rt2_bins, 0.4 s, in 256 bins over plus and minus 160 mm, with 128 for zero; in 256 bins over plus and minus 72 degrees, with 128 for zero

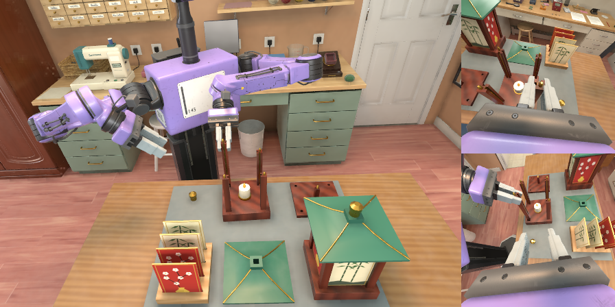R 401 -274 286, 27 65 -71, 92 -39 0, 40. L 416 -87 215, 71 -43 -56, -53 -85 -1, 17. Base. Camera 1050 -403 733, -70 37 -61, 51 86 -7

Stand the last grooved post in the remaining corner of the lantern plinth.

0 128 128 128 128 128 128 147 129 128 124 128 128 129 255 128 128 128
